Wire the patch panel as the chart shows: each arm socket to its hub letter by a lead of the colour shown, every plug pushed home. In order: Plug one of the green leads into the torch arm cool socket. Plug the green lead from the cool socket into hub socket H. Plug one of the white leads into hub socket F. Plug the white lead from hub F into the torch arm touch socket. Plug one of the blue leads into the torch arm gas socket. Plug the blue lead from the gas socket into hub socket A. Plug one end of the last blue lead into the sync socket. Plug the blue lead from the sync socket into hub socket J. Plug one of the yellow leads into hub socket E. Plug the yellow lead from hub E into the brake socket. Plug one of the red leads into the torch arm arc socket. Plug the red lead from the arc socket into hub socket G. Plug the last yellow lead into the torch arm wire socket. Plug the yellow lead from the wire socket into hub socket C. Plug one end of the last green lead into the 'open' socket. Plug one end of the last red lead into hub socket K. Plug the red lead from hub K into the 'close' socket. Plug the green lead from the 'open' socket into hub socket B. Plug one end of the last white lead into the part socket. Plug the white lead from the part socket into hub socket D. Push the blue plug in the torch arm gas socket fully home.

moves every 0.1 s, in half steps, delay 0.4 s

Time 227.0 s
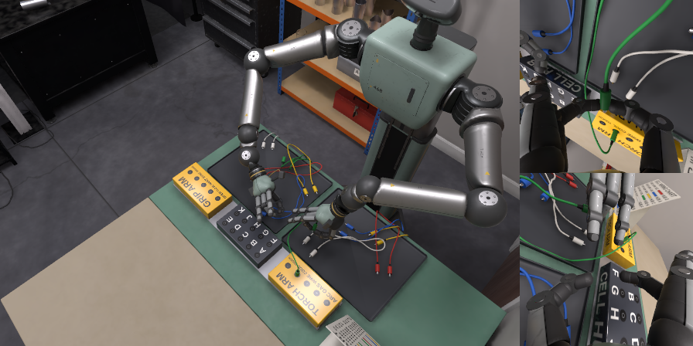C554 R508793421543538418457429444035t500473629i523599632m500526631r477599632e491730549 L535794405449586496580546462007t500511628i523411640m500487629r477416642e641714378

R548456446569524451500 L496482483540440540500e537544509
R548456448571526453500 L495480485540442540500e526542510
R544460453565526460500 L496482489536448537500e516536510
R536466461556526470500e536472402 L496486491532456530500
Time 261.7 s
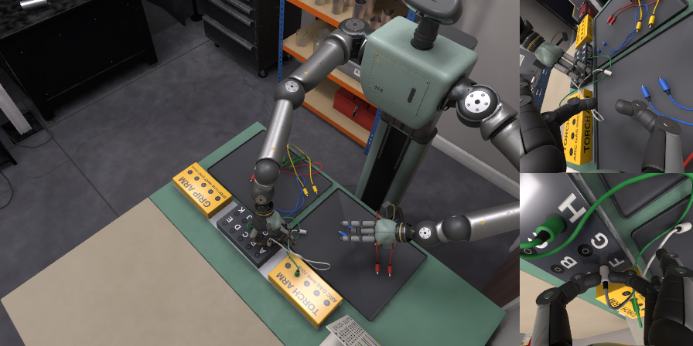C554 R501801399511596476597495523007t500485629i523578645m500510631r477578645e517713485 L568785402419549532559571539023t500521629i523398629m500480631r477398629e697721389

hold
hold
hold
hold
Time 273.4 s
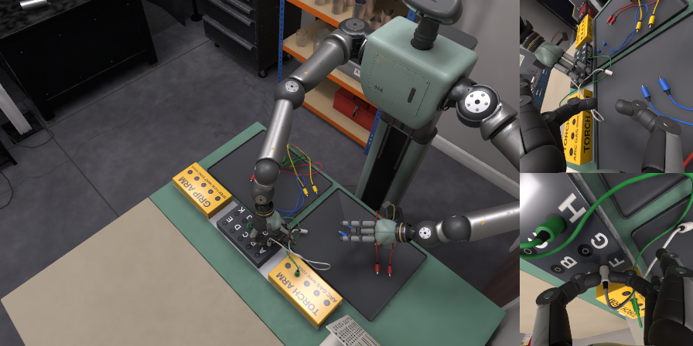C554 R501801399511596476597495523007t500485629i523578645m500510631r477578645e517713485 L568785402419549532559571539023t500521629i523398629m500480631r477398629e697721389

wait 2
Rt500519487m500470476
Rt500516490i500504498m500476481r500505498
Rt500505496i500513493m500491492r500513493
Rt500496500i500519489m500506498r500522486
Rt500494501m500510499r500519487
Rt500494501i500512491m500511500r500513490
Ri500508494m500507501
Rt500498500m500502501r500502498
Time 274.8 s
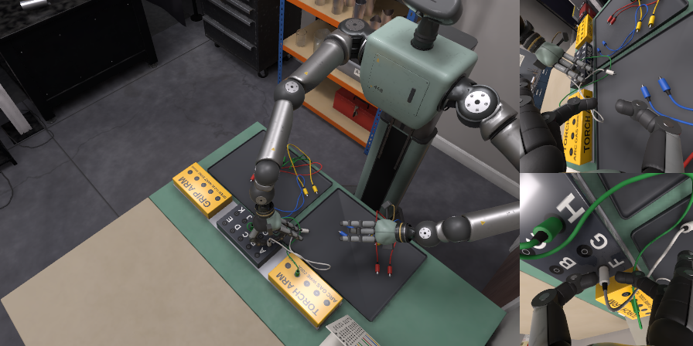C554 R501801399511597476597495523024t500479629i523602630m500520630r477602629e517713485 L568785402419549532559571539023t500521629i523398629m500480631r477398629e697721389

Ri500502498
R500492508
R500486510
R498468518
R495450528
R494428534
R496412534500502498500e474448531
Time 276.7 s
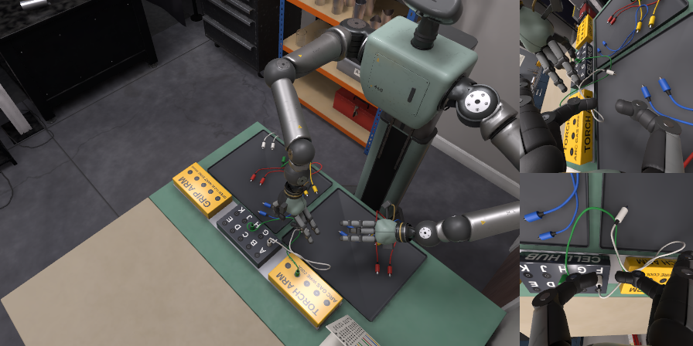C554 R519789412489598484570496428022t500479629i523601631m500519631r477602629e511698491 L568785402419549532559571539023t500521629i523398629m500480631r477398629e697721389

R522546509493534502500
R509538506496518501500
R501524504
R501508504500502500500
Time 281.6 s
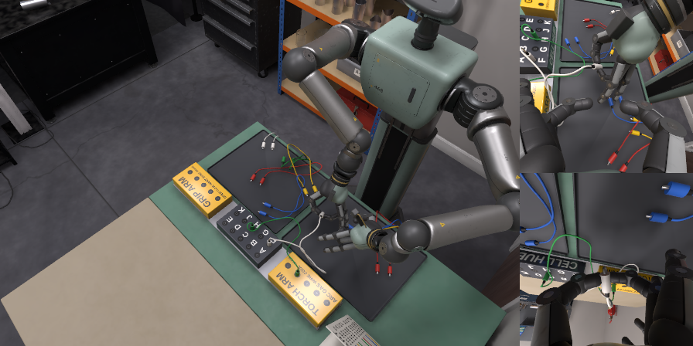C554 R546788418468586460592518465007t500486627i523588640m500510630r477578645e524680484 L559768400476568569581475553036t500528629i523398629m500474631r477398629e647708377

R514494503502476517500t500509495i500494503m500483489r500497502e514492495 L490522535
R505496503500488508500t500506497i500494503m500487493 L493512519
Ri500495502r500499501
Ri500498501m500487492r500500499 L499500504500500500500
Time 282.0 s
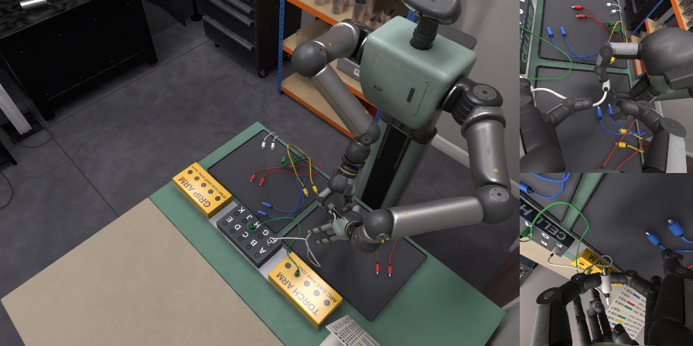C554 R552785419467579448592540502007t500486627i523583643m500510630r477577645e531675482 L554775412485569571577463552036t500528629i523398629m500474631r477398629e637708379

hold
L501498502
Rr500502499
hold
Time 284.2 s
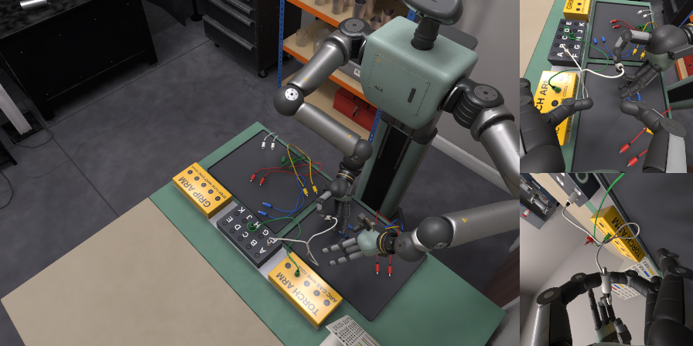C554 R544782409450533420569572487007t500486627i523578645m500511630r477578645e515729490 L557767390452571552573500568036t500528629i523398629m500474631r477398629e665707377

R493498494501518523500e528532494 L455530551
R494512499500514516500e520508486 L463524543
R496516499500508510500t500514492i500499501m500476483r500499501e514496485 L477514529
R498510501t500510494i500496502m500481487r500496502e507496489 L490504514
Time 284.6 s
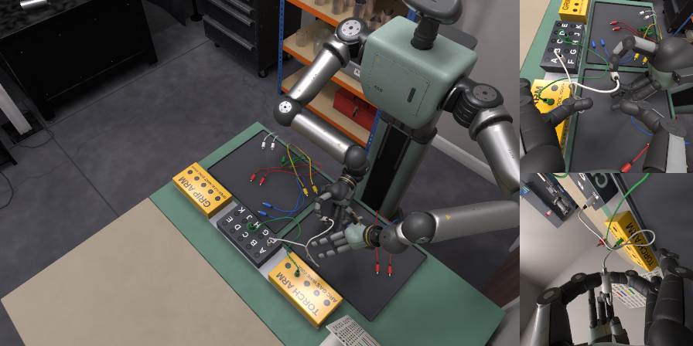C554 R542781408437524426555580479007t500486627i523578645m500511630r477578645e519745495 L550772398452571552573500568036t500528629i523398629m500474631r477398629e658710377

R501502502500500502500t500507497i500495502m500486492r500495502e501494494
Rt500506497i500498501m500487492r500498501e499494496 L501498504
Ri500501499r500501499
Ri500502499r500502499
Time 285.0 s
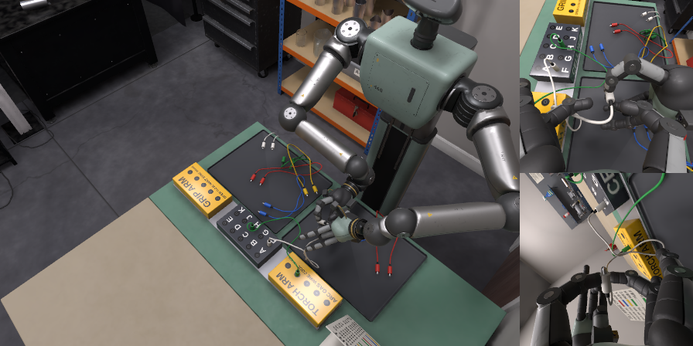C554 R540784407430518431546585475007t500486627i523577646m500511630r477577646e522747494 L544776405452571552573500568036t500528629i523398629m500474631r477398629e653713377

hold
L499498504
Ri500502499r500502499
hold
hold
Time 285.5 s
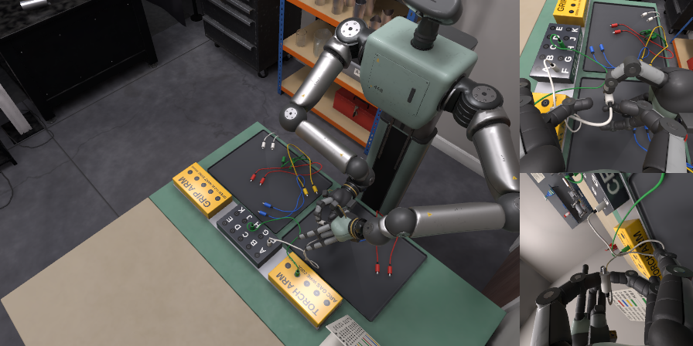C554 R541784407430518431546585475008t500485628i523577645m500511630r477577645e522747493 L544776405452571552573500568036t500528629i523398629m500474631r477398629e654713377

L498508510497494503500t500497500m500502500
L496516516496488507500t500494500m500505500
L496522516496486507500
L495520511497488505500m500505500
L496514507m500505500
L497508505500498502500t500498500m500505500
Lt500497500m500505500
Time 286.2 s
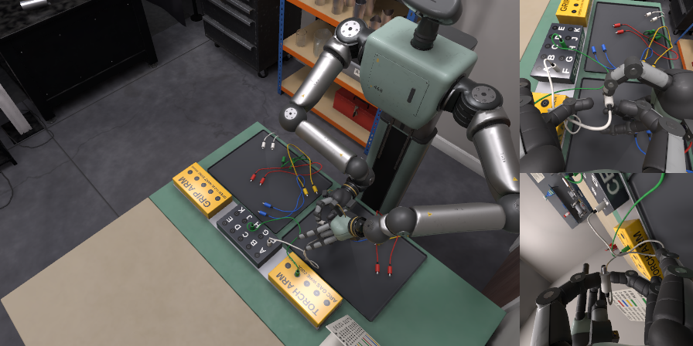C554 R540784407430518431546585475008t500485628i523578645m500511630r477577645e522747493 L543779406447570548569503572030t500524629i523398629m500477631r477398629e657716377

Lt500496500m500505500
L501498502t500496500m500505500
Lt500496500m500505500
Lt500501500m500505500
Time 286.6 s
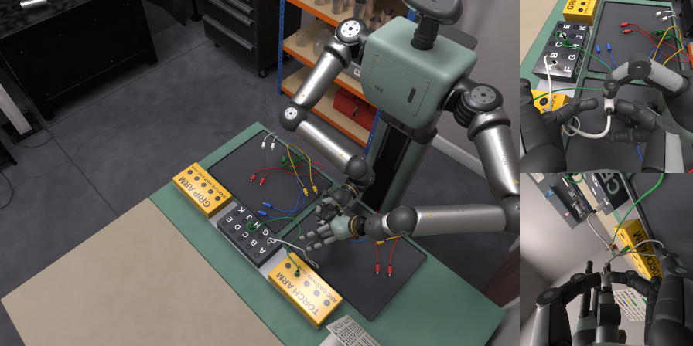C554 R541784407430518431546585475008t500485628i523578645m500511630r477577645e522747493 L542782407444569545566505575021t500521629i523398629m500483631r477398629e657718378

Lm500505500
Lt500497498m500505497
Lt500489494i500504503m500513491r500504504
Lt500485491i500506505m500518486r500506505
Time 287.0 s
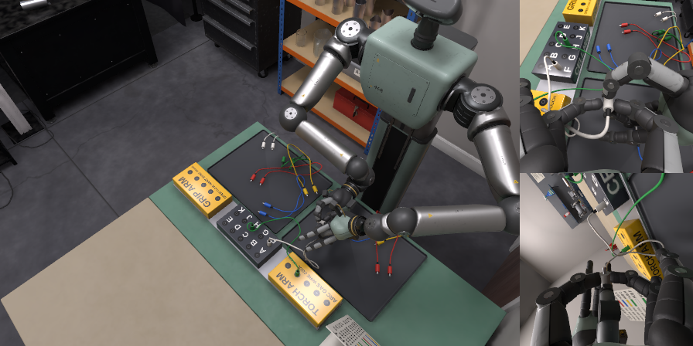C554 R541784407430518431546585475008t500485628i523578645m500511630r477577645e522747493 L542782407444569545566506575012t500518630i523398629m500489631r477398629e658718378

Lt500486492i500506505m500518487r500506505
Lt500485492i500506505m500521486r500506505
Li500506505m500521485r500506505
Li500507504m500522485r500507505
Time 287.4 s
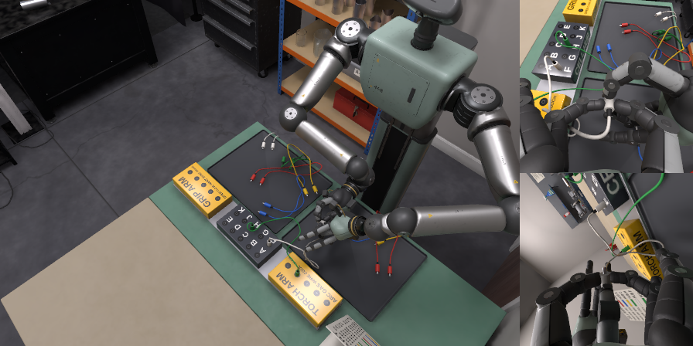C554 R541784407430518431546585475008t500485628i523578645m500511630r477577645e522747493 L542782407444569545566506575008t500517628i523400631m500491630r477400631e658718378

Lt500485491i500507504
Li500507504
Li500507504r500503502
Rt500505498m500491495 Li500507504m500523484r500504502
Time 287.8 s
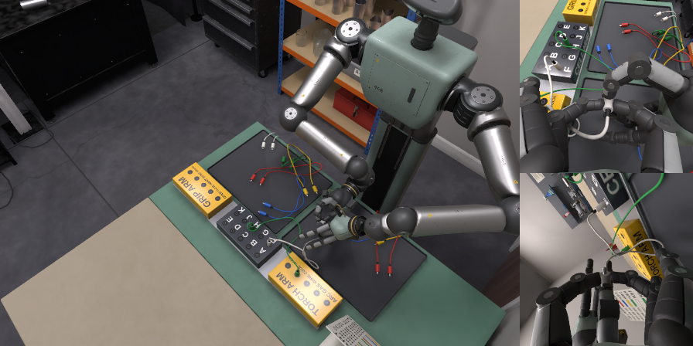C554 R541784407430518431546585476008t500485628i523578645m500511630r477577645e522747493 L542782407444569545566506575008t500516629i523407637m500491630r477407637e658718378

Rt500501500m500497499 Li500506503
R501496504t500499500m500499500e497488497 Li500506503r500503501
Rm500500499e497488497 Li500504502r500504502
Rt500499499m500500499 Lr500505502
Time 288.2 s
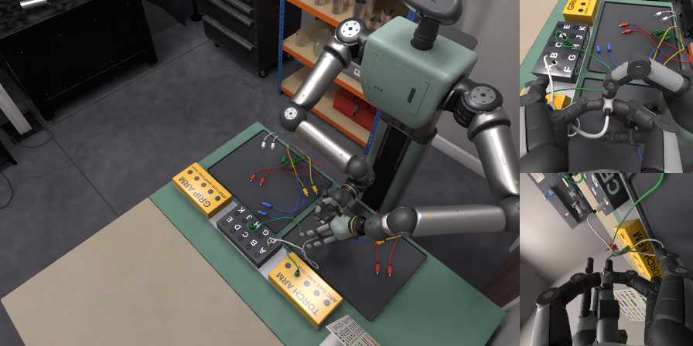C554 R541784407430518431546585476008t500485628i523578645m500511630r477577645e522747493 L542782407444569545566506575008t500516629i523416642m500491631r477412640e658718378

Rt500499499m500501499
Rt500497499m500503499 Lr500504502
Rt500494500i500509495m500507499r500509495
Rt500495501i500517491r500517491
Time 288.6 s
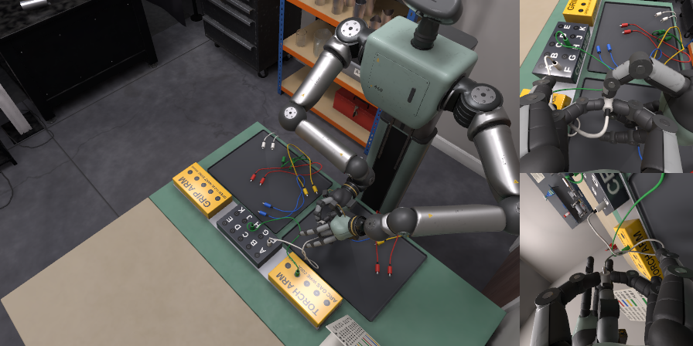C554 R541784407430518431546585476011t500484628i523578645m500513631r477577645e522746493 L542782407443569545566506575008t500516629i523422645m500491631r477417643e658718378

Rt500498501m500504500r500517490
Ri500512492r500513492
Ri500509493r500509493
Ri500508494r500507494e497488495
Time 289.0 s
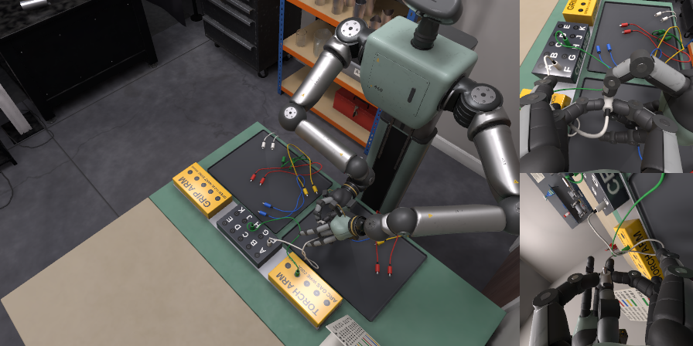C554 R541784407430518431546585475020t500480628i523582643m500517630r477582643e522746493 L542782407444569545566506575008t500516629i523422645m500491631r477421645e658718378

hold
R501498504i500502498
R507498512i500501499
R513498524i500502498 L502498500
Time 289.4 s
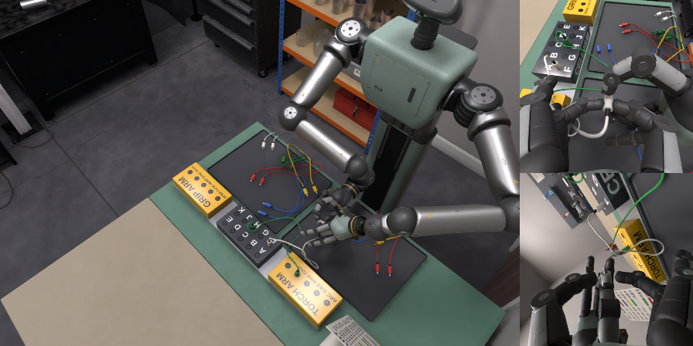C554 R541784407430518431546585476023t500479628i523599633m500519630r477599632e521745493 L542782407444569545566506575008t500516629i523422645m500491631r477422645e658718378

R523496541i500503497 L510492494
R529494550e497532528 L513486489496502501500
R521496534e497514514 L501486486482516506500
L485492486468534513500
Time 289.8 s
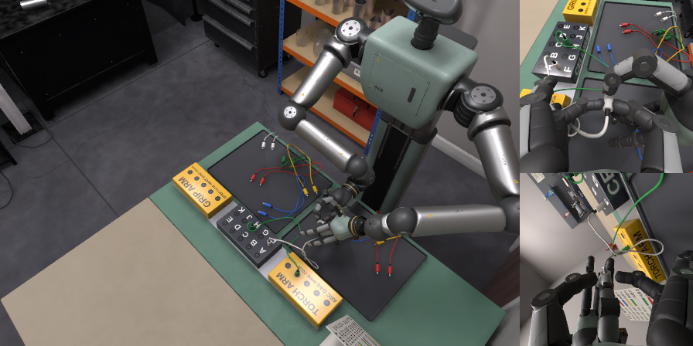C554 R542783409430518431546585476023t500479629i523600631m500519630r477602629e521747495 L542782407444569545566506575008t500516629i523422645m500491631r477422645e658718378

R500500502 L473498483458548519500
L470498480452554521500t500484490m500524482r500501500e449468498
L472498481450558521500t500482489m500526480e445462499
L472496481448562520500t500480487m500528477
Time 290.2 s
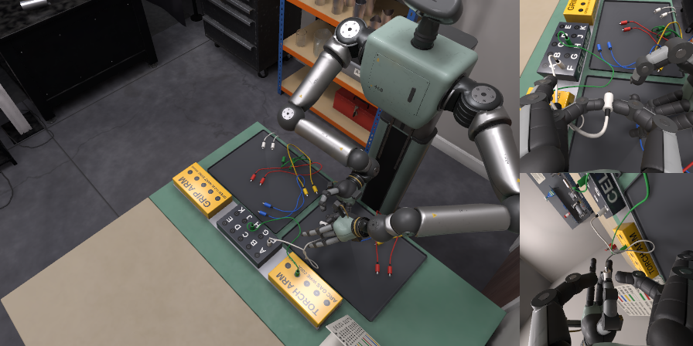C554 R546783416430518431546585476023t500479629i523600631m500519630r477602629e521752499 L543780404445571544572515568008t500516629i523422645m500491631r477422645e656715377

L472496481450564519500m500529477
L470496478453564517500
L470498478453566517500
L470498480455568516500e436460518
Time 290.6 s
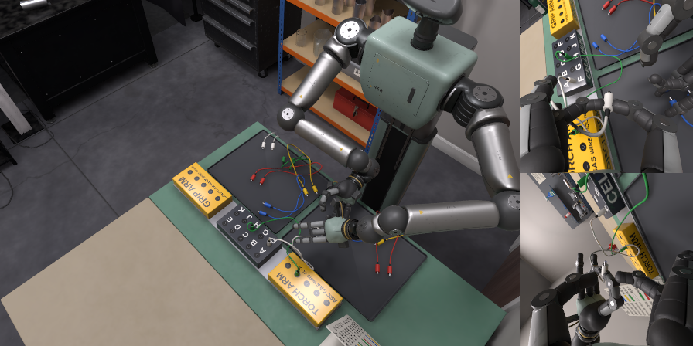C554 R546783416430518431546585475023t500479629i523600631m500519630r477602629e521751499 L537780399451577539587544522008t500516629i523422645m500490631r477423645e645708377

L472496481457568514500e438458520
L472494481457568514500e439460524
L472496481458570513500
L472498479460572511500
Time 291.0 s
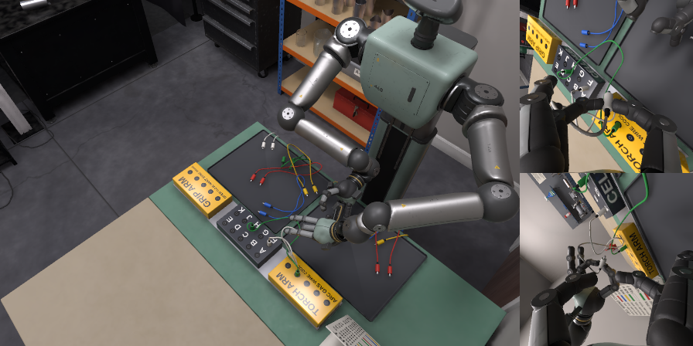C554 R546783416430518431546585475023t500479629i523600631m500519630r477602629e521752499 L530780394457584534576553462008t500515629i523422645m500490631r477423645e633700380

L472498479463572510500
L472500481465572508500
L472504481465572508500
L474516481470568507500
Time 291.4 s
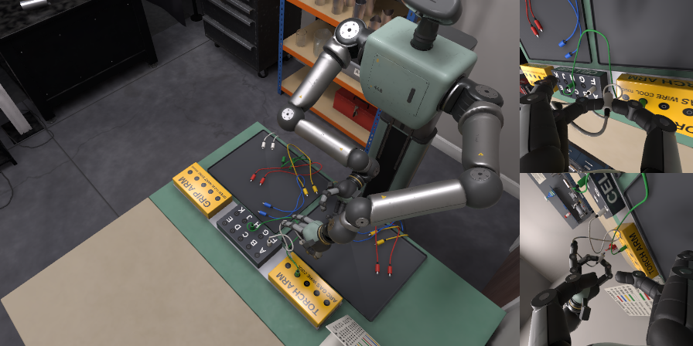C554 R546783416430518431546585475023t500479629i523600631m500519630r477602629e521752499 L524780389465589528537540416008t500515629i523422645m500490631r477423645e620692386

L480542487478550505500e448534527
L489564493485532503500e461556515
L497560497489520502500
L497538497494512501500
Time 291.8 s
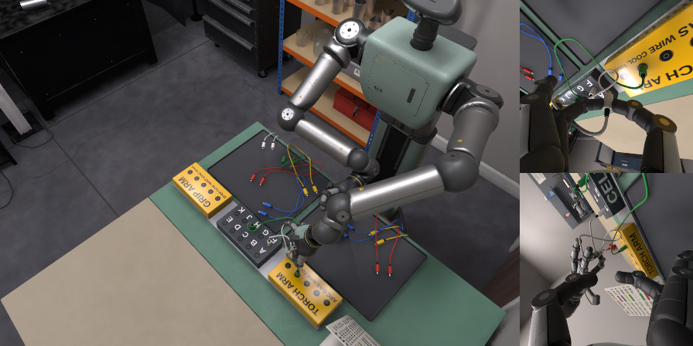C554 R546783416430518431546585475023t500479629i523600631m500519630r477602629e521752499 L518781383472594521483517403008t500515629i523422645m500490631r477423645e607688394

L500514500
hold
L503498503500500500500
hold
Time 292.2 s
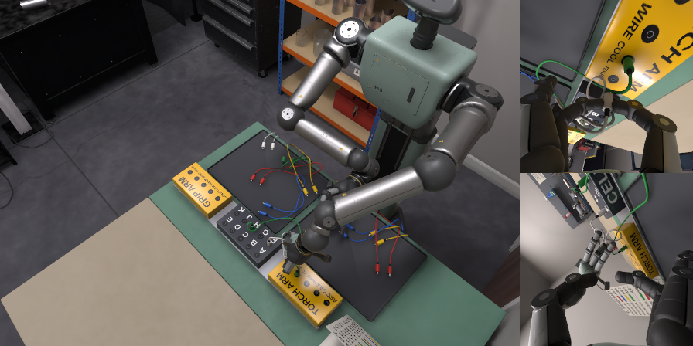C554 R546783416430518431546585476023t500479629i523600631m500519630r477602629e521752499 L515793381475595518461507408008t500515629i523422645m500490631r477423645e601697397

R500498502
hold
hold
hold
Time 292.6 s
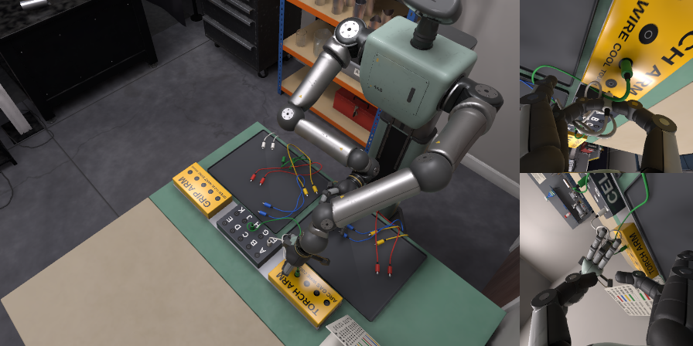C554 R546783416430518431546585475023t500479629i523600631m500519630r477602629e521752499 L515794381476595518459507409008t500515629i523422645m500490631r477423645e601697397

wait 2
L504506499499500498500
L507512496498500493500e478524515
L504512499e480528516
L501510504e487524511
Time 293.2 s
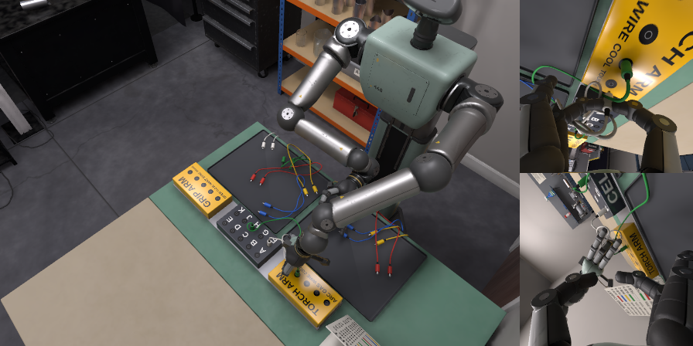C554 R546783416430518431546585475023t500479629i523600631m500519630r477602629e521752499 L515794381476595518459507409008t500515629i523422645m500490631r477423645e601697397

Re499498498 L501510504e487518509
L501508504
L503508503
L501506504
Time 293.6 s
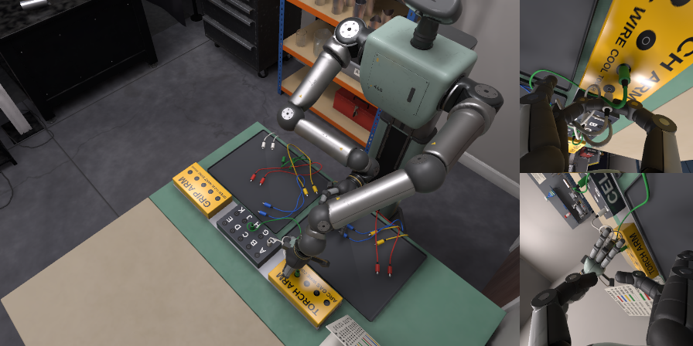C554 R546783416430518431546585475023t500479629i523600631m500519630r477602629e521751499 L515797380479596518460508409008t500515629i523422645m500490631r477423645e598701398

L501506504
L503506503500502498500
hold
L501504504500500500500
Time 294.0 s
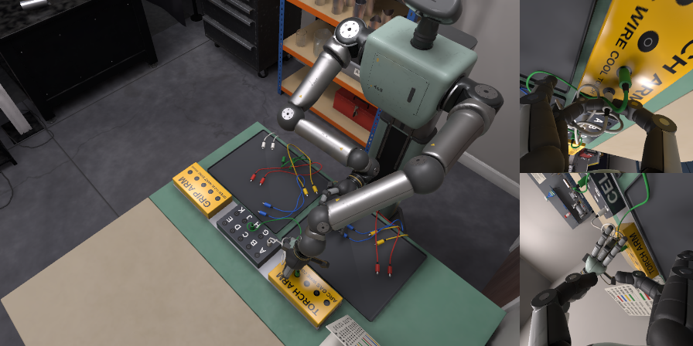C554 R546783416430518431546585475023t500479629i523600631m500519630r477602629e521752499 L515799380478596517460508409008t500515629i523422645m500490631r477423645e598702399

hold
hold
L503510505
L503516505
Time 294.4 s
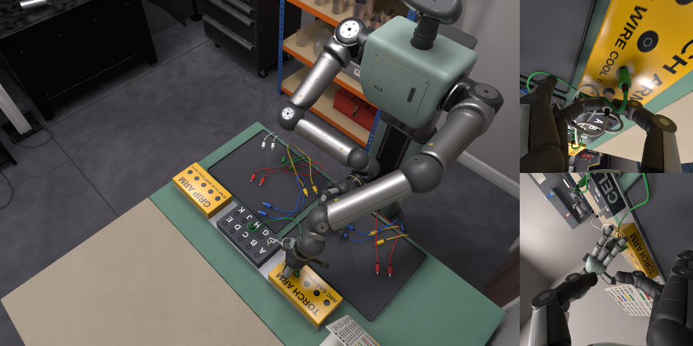C554 R546783416430518431546585475023t500479629i523600631m500519630r477602629e521752499 L515799380479596518459508409008t500515629i523422645m500490631r477423645e597702399

L503522505
L503526505
L503524505
hold
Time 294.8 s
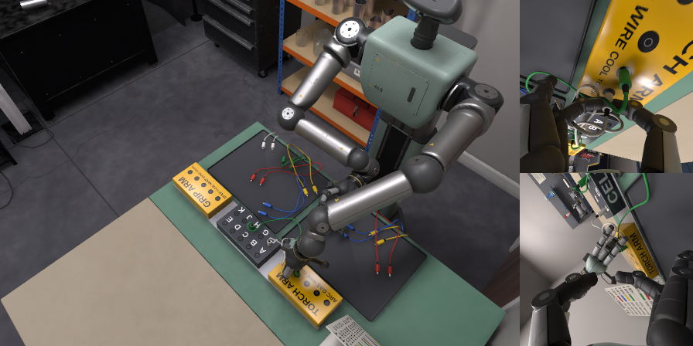C554 R546783416430518431546585475023t500479629i523600631m500519630r477602629e521752499 L515799380479596517459508409008t500515629i523422645m500490631r477423645e597703399

L503506505
L503498505
L503496505
hold
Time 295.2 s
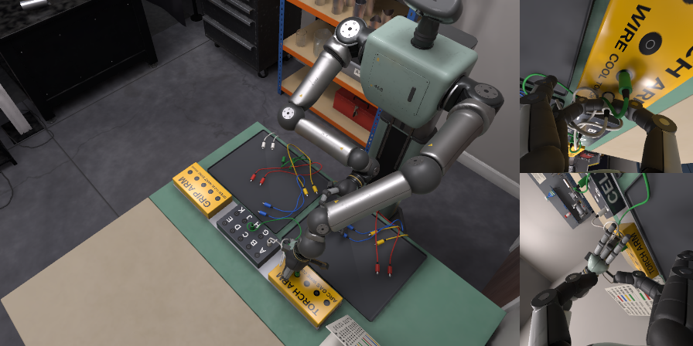C554 R546783416430518431546585475023t500479629i523600631m500519630r477602629e521752499 L515801380478596517459507409008t500515628i523422645m500490631r477423645e597704399

hold
hold
Lr500499500
Lt500487492i500493497m500520484r500493497
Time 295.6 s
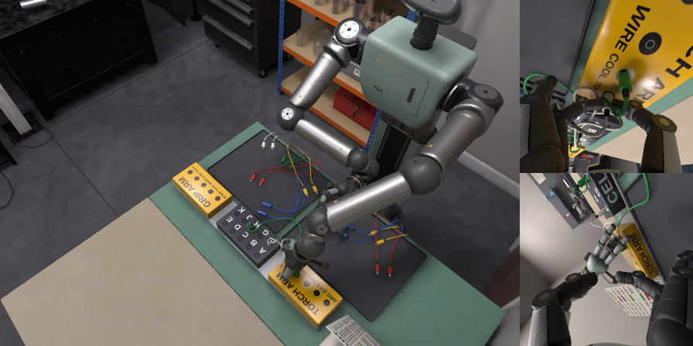C554 R546783416430518431546585476023t500479629i523600631m500519630r477602629e521752499 L515801380479596518459508409008t500515629i523422645m500490631r477423645e597703399

Lt500500498i500484491m500501495r500486492
Lt500511500i500485491m500486499r500482489
R501498502 Lt500513500i500487491m500483500r500483489
Lt500513501i500488491m500482501r500485488
L501498502t500506500m500492501r500489490
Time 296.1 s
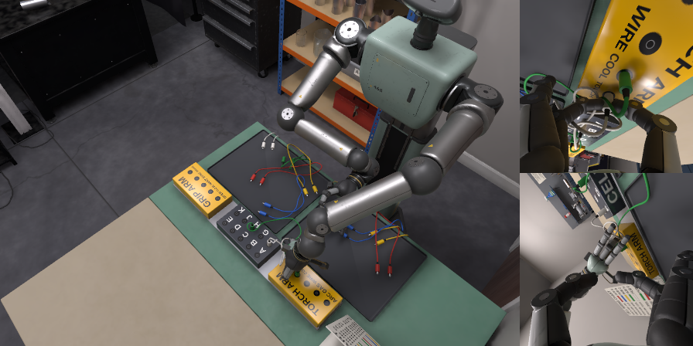C554 R546783416430518431546585475023t500479629i523600631m500519630r477602629e521752499 L516800380479596518459508409008t500516629i523415642m500490630r477417642e597703399

Lt500502500m500499500r500493493
Lt500499500i500498498r500493493
hold
Lr500493493
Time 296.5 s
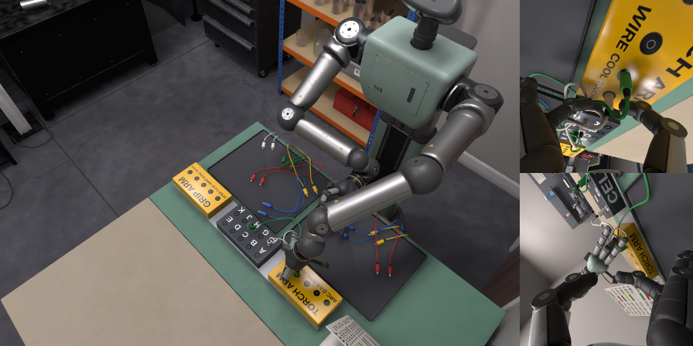C554 R546783416430518431546585475023t500479629i523600631m500519630r477602629e521752499 L516800380479596518459508409038t500528629i523400631m500473630r477399631e597703399

hold
Lr500496495
Lr500499498
Lr500500499
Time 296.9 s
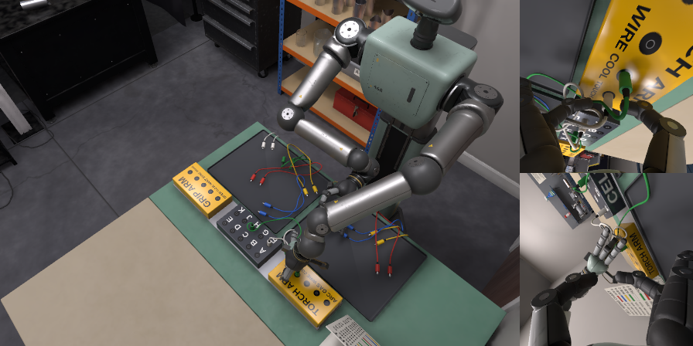C554 R546783416430518431546585475023t500479629i523600631m500519630r477602629e521752499 L515800380479596518459508409036t500528629i523398629m500474630r477396627e597703399

L503492503r500499499
L508484500r500498498
L517464496r500498499
L524444493
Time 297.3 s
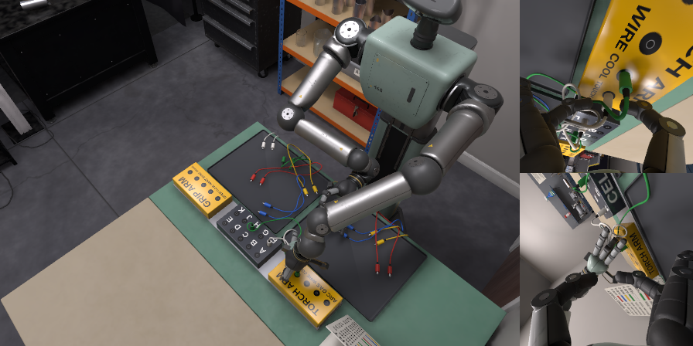C554 R546783416430518431546585475023t500479629i523600631m500519630r477602629e521752499 L515800380479596518459508409036t500527629i523398629m500474630r477397628e597703399

L529422491
L529414492
L517442496r500500499
L506480501r500502501
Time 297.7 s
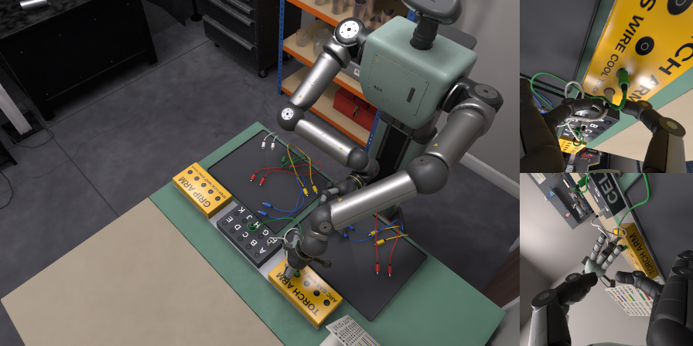C554 R546783416430518431546585475023t500479629i523600631m500519630r477602629e521752499 L518793379479596518459508409036t500527629i523398629m500474630r477395627e602698396

Lr500501501
Lr500500501
hold
L503498503
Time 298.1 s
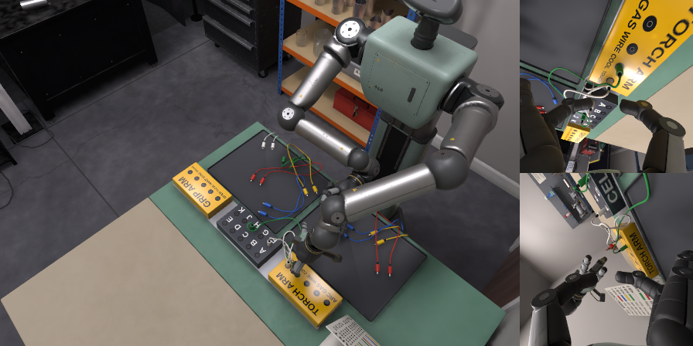C554 R546783416430518431546585475023t500479629i523600631m500519630r477602629e521752499 L522781378479596518459508409036t500527629i523398629m500474630r477397628e606690394

hold
R503498503 L503498503
hold
hold
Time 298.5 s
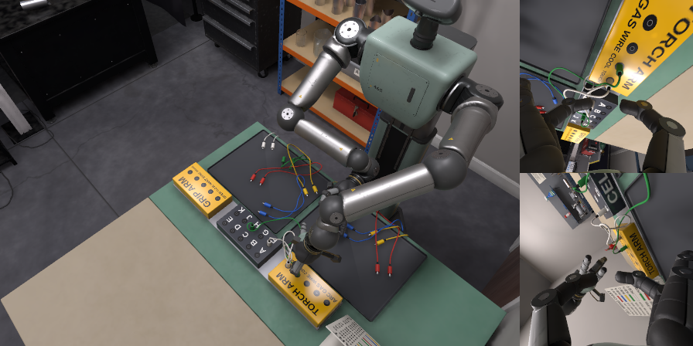C554 R546783416430518431546585475023t500479629i523600631m500519630r477602629e521752499 L522782377479596518459508409036t500527629i523398629m500474630r477398630e606690394

hold
R501482504
R501468504
R500470502
R500478502
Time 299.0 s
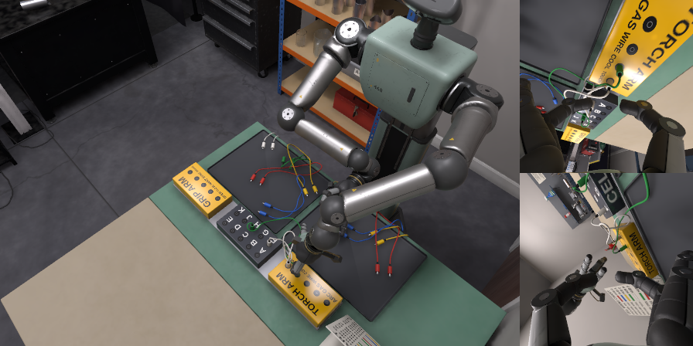C554 R546783416430518431546585475023t500479629i523600631m500519630r477602629e521752499 L522782377479596518459508409036t500527629i523398629m500474630r477398630e606690394

hold
R501496502
hold
hold
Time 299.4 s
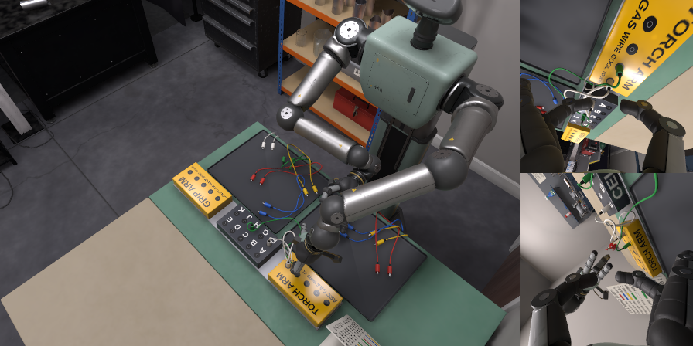C554 R546778416430518431546585476023t500479629i523600631m500519630r477602629e520752500 L522781377479596518459508409036t500527629i523398629m500474630r477398630e606690394

hold
R479484520
R454468536
R435456550
R425448556
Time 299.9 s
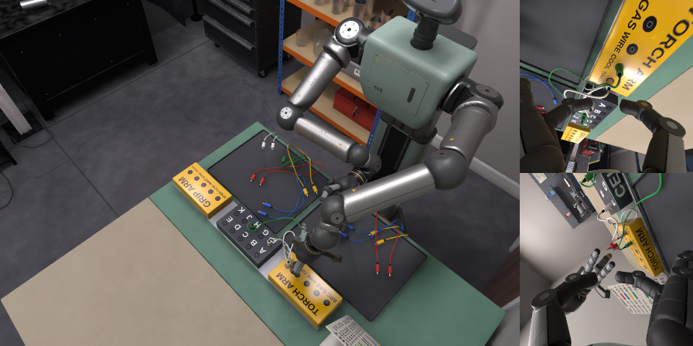C554 R546777416430518431546585475023t500479629i523600631m500519630r477602629e520752500 L522782377479596518459508409036t500527629i523398629m500474630r477398630e606690394

R420446559
R420446559
R422446559
R425446556
